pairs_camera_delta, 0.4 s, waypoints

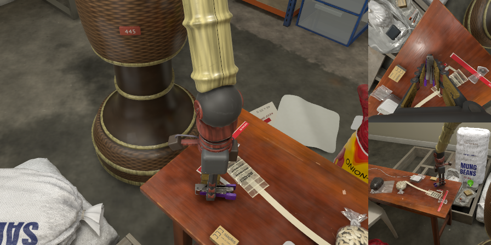R 63 156 790, 1 68 74, 3 -73 68, 24. Camera 731, -1 -67 -74

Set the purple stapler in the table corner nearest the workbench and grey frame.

position x=-1 y=-6 z=-7 rotation rx=+0.1 ry=+0.0 rz=+0.0 grip=-2
